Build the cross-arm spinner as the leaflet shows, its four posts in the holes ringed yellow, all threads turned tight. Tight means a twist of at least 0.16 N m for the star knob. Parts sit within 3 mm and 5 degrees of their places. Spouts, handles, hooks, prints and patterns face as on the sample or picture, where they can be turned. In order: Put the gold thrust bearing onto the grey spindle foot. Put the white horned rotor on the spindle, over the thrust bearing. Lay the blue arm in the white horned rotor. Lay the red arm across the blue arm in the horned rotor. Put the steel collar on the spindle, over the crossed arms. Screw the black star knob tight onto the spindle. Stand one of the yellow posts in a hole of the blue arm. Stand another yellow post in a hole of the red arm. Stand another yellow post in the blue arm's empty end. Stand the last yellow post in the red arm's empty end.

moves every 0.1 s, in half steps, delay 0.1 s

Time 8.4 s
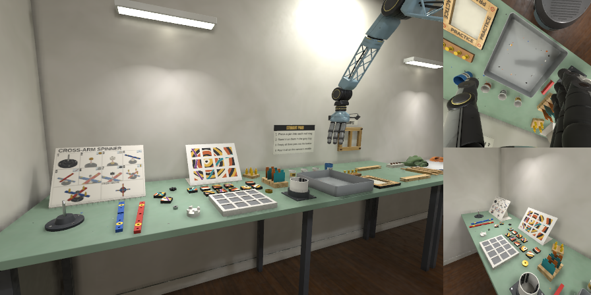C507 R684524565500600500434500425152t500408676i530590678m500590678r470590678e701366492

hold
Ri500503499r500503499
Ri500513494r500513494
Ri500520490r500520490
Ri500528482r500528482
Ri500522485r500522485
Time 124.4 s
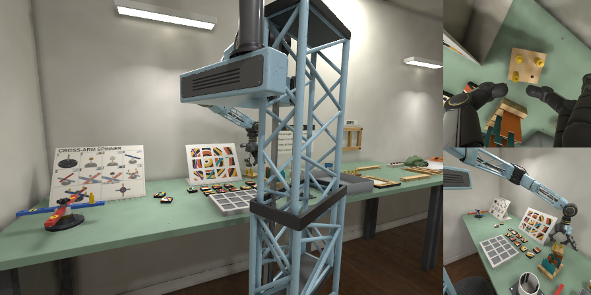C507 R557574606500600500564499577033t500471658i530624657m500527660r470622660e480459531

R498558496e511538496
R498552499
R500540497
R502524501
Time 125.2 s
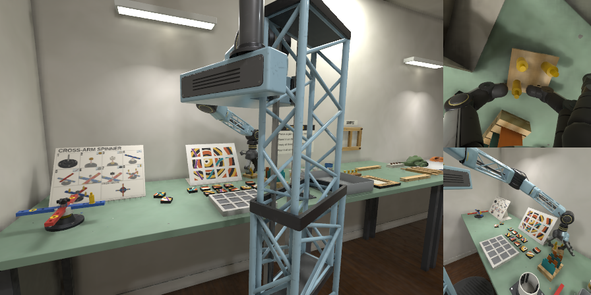C507 R557588605500600500564500577033t500471658i530624657m500527660r470622660e484467531

Rt500501500m500499500r500503497
Rt500505500m500495500
R500500500
Rm500495500
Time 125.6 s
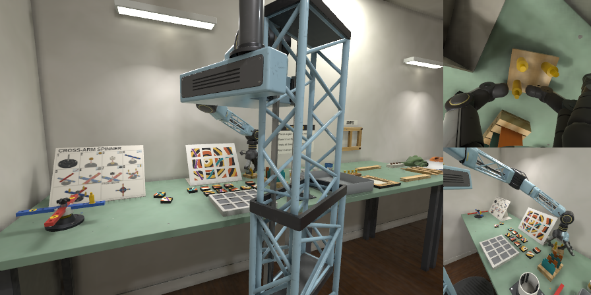C507 R557588605500600500564500577028t500473658i530624657m500525660r470621660e484467531

Rt500503500m500495500
Rm500495500
Rt500503500m500495500
Rt500504500m500495500
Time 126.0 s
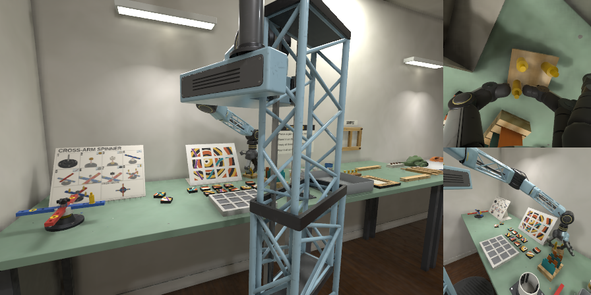C507 R557588605500600500564500577019t500476658i530624657m500519660r470621660e484467531

Rt500504500m500495500
Rt500499500m500499500
Rt500504497i500497503m500492495r500502498
Rt500510494i500493506m500483490r500498501
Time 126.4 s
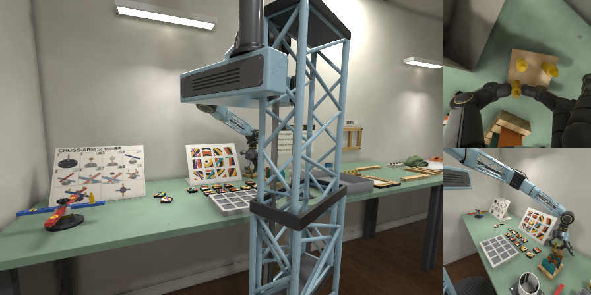C507 R557588605500600500564500577015t500478658i530624657m500516660r470621660e484467531

Rt500515491i500493506m500478485r500495504
Ri500492506m500479487r500494505
Rt500514493i500492506m500478487r500495504
Ri500492506r500496503
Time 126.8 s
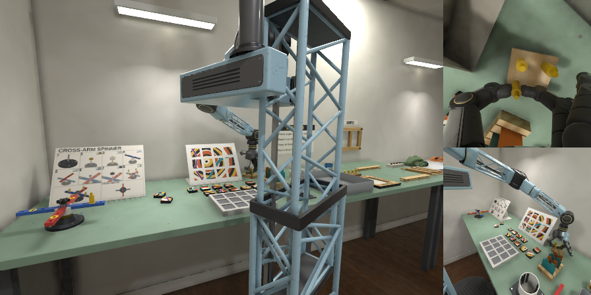C507 R557588605500600500564500577011t500480656i530616664m500515659r470613667e484467531

Ri500492505
R500496500i500492505r500497502
R500474500i500492505
R498446496i500492505e480468500
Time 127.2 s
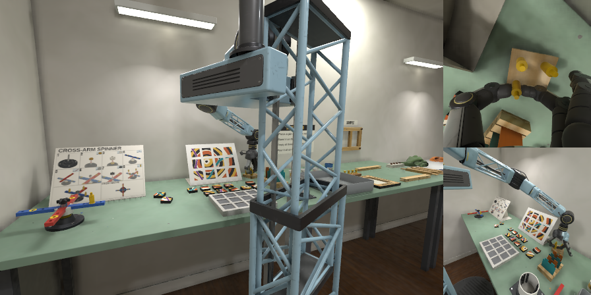C507 R557587605500600500564500577011t500480657i530607670m500515659r470609670e484467531

R487424480500502500500i500492504e459456491
R472420461500506500500e439446481
R449432435500508500500r500499501e415448462
R429452412498508499500i500496501e401452449
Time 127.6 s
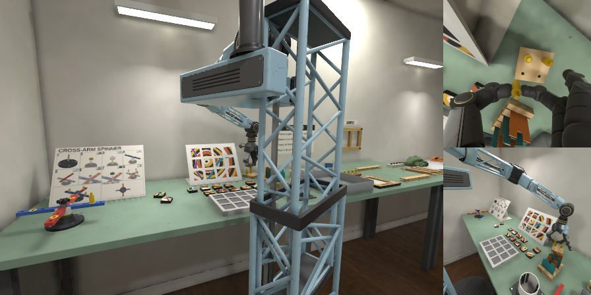C507 R553572600500600501566500575011t500480657i530598675m500515659r470608670e476458530

R409470399498506499500e392458434
R397480398498504499500e392464424
R390488400e393474412
R385492406497502500500e400474407
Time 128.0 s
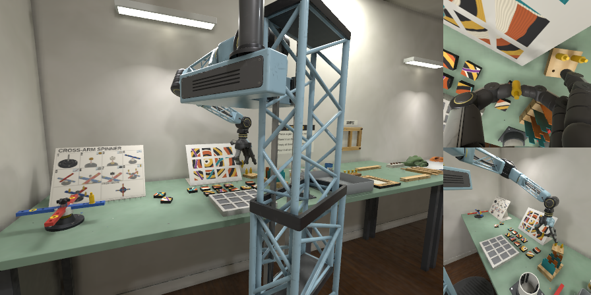C507 R534566580500600501569499573011t500480657i530594676m500515659r470606672e454449517

R380496410497500500500e406474402
R378498416497498500500e415472401
R376500419497496500500e419474395
R376500419498496499500e428476391
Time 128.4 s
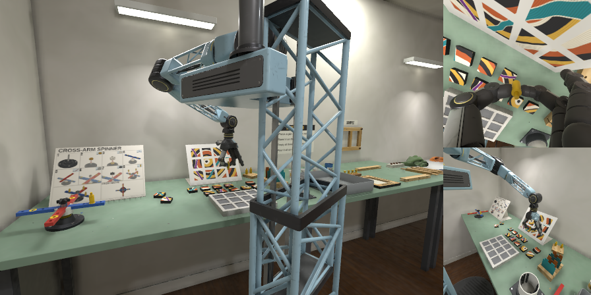C507 R510565562500600501568499573011t500480657i530594676m500515659r470606672e434443496

R375500423500494500500e434472389
R375502423500494500500e441474386
R373500425499494502500e450470388
R373500425499494502500e455470385
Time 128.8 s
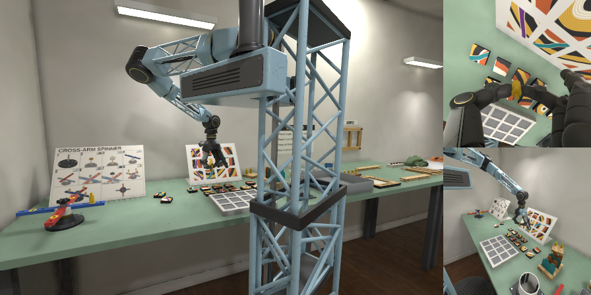C507 R484566546500600501565499576011t500480657i530594676m500515659r470606672e420438473

R375500426500494500500e464474386
R372502427500494500500e470474386
R372502427497492500500e476474390
R374498428499492502500e482474393
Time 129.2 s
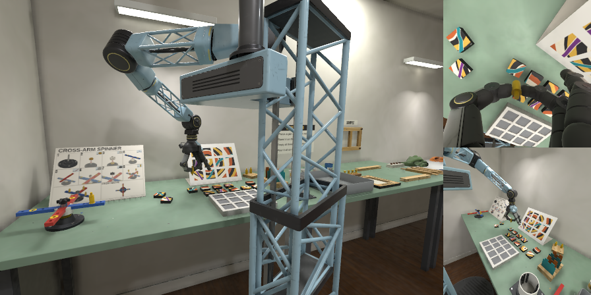C507 R457566531500600502562499578011t500480657i530594676m500515659r470606672e412433448

R375500426499494502500e489478400
R373502425500494500500e493480401
R372502427500492500500e497482406
R372500427499492502500e500486412
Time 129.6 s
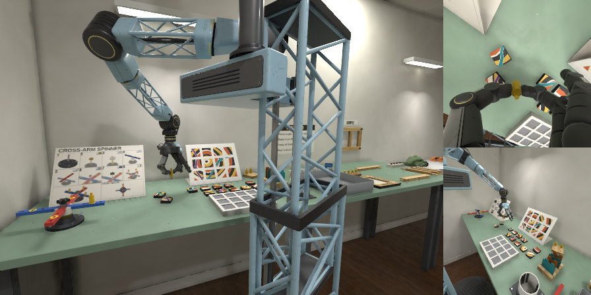C507 R431566515501600501558499581011t500480657i530594676m500515659r470606672e409428427

R375500426499494502500e503492421
R375502426499494502500e505498425
R372500427502494501500e507500429
R374502428502494501500e508504438
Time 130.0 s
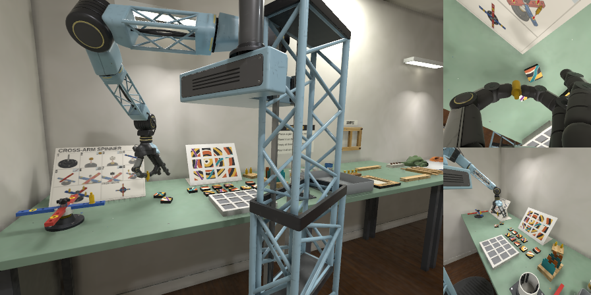C507 R405566500500600501554499584011t500480657i530594676m500515659r470606672e409426409

R374498428500494503500t500513494m500477486r500502498e507510445
R375498426499492502500e507514452
R373500425499492502500e507522455
R373500425502494501500e507522462
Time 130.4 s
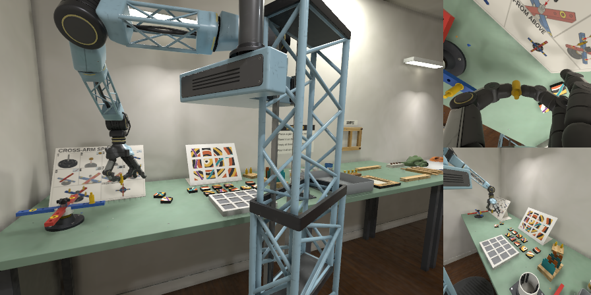C507 R379566485500600501550499586011t500480657i530594676m500515659r470603674e411428397

R374498428502494501500e506526469
R374496428500494503500e504528478
R386500435499494502500e501534493
R403502443499494502500
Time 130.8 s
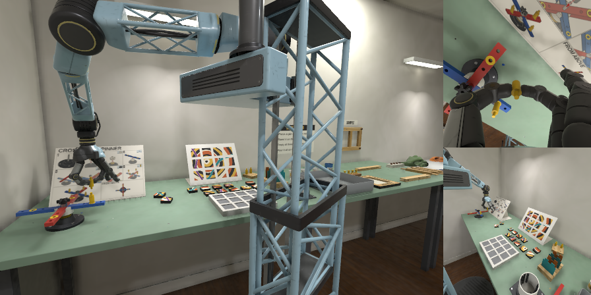C507 R353566470501600502547498588011t500480657i530594676m500515659r470602674e412435390

R433512463
R460516479
R483512492
hold
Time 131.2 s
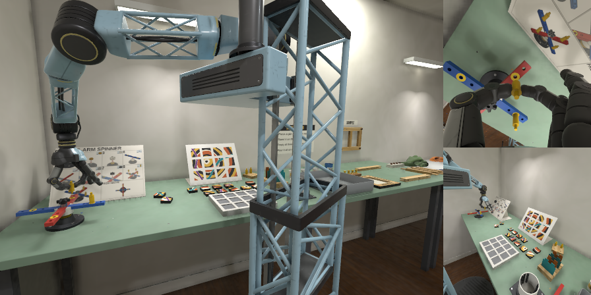C507 R340568462501600502545498589011t500480657i530594676m500515659r470602674e412440391

hold
hold
hold
hold
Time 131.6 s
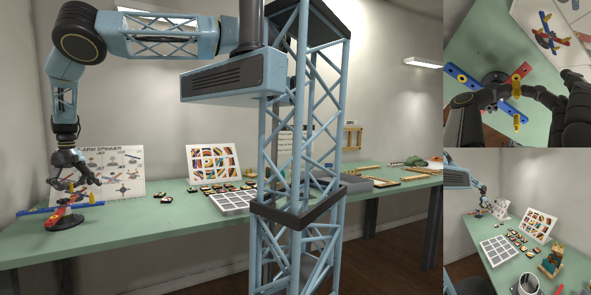C507 R340568462500600502545498589011t500480657i530594676m500515659r470602674e412440392

R503500502
hold
hold
hold
R498506499501500498500
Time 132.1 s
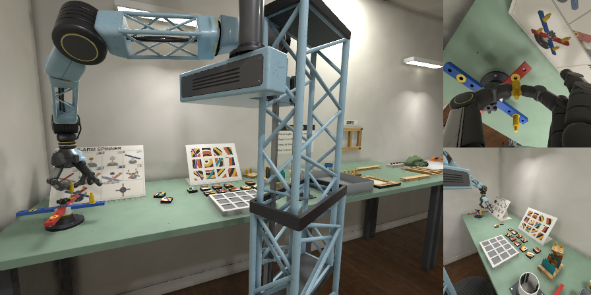C507 R340568463500600502545499589011t500480657i530594676m500515659r470602674e412440392

R497512498504500495500e501524498
R497516498e502524497
R497512500e502518497
R500508503e500506503
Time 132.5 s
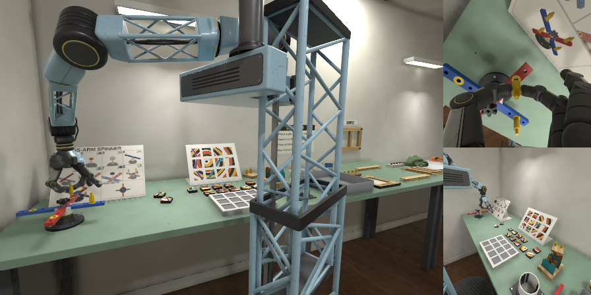C507 R339571462502600503545496589011t500480657i530594676m500515659r470602674e412444392

R500504503e500500503
R500506500e500502503
R501510498e500508500
R500506500e500506500
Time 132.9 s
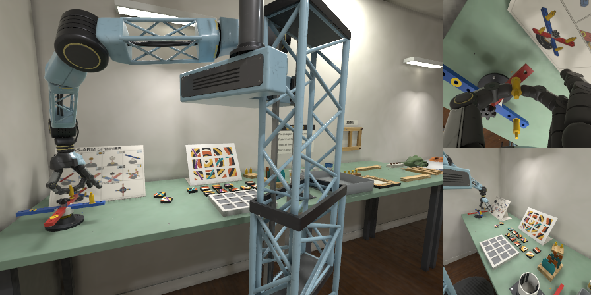C507 R339572462502600503545496589011t500480657i530594676m500515659r470602674e412445392

R502510501
R502508501
R502512501
R500514500
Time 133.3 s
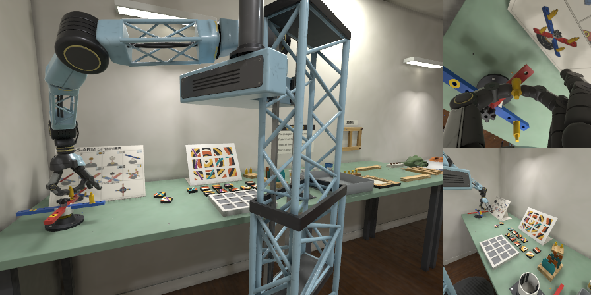C507 R339574462502600503545496589011t500480657i530594676m500515659r470602674e412446392

R502518501
R503520500
R503524500
Rt500514492m500478488
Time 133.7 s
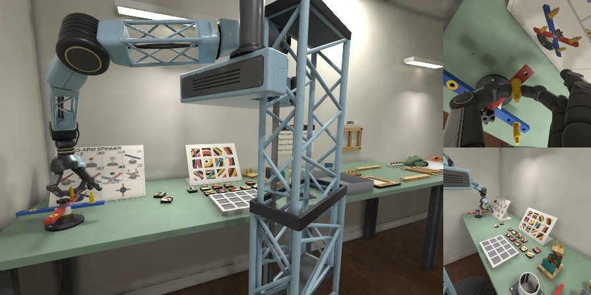C507 R340576462502600503545496589011t500480657i530594676m500514658r470602674e412447393

R500510500
hold
hold
hold
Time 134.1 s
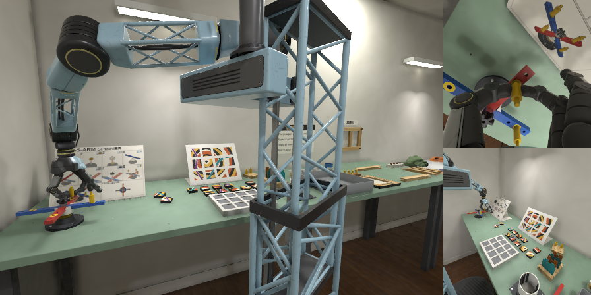C507 R340577463502600503545496589011t500480657i530594676m500515658r470602674e412448393

R500510500
R500512500
hold
hold
